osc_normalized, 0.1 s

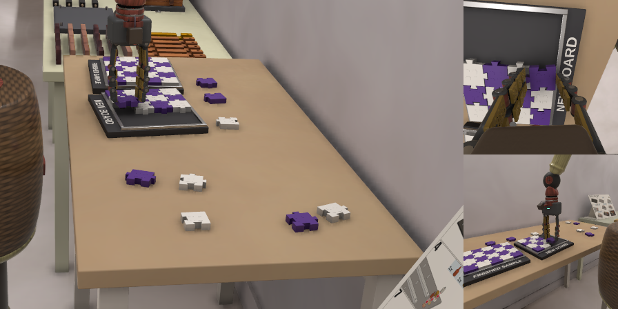R 411 171 66, 0 -1 -100, -99 -13 0, 51. Base. Camera 59 -1533 659, 32 86 -39, 95 -31 9

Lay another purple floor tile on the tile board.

[-0.002, 0.012, -0.003, 0.001, -0.001, -0.027, 0.29, 0.000, 0.000, 0.000]
